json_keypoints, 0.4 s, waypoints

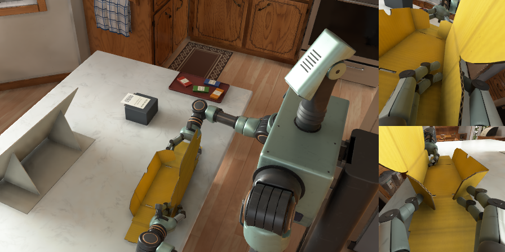R 465 -168 955, -7 94 -34, 100 7 0, 75, tips 0 -45 145, 12 56 147, -12 38 147. L 390 56 944, 7 -93 -36, -96 -17 25, 9, tips 0 18 145, 12 -11 146, -12 -5 143. Base. Camera 58 787 2073, 27 -69 -67, -91 -41 4
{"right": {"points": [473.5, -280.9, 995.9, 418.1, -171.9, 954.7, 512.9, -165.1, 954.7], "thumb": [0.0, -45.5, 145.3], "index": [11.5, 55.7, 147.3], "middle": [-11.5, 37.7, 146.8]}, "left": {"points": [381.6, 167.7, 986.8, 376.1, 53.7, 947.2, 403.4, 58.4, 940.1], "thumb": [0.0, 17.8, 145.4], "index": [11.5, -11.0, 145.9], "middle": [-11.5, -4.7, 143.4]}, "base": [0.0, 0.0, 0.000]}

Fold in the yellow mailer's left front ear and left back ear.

{"right": {"points": [479.1, -259.6, 998.5, 430.0, -150.1, 957.3, 512.0, -144.2, 957.4], "thumb": [0.0, -37.2, 145.2], "index": [11.5, 49.4, 147.2], "middle": [-11.5, 31.6, 146.1]}, "left": {"points": [382.3, 167.0, 979.8, 376.1, 52.8, 940.8, 403.5, 57.5, 933.3], "thumb": [0.0, 14.6, 144.3], "index": [11.5, -10.6, 145.4], "middle": [-11.5, -11.4, 146.0]}, "base": [0.0, -0.1, 0.000]}
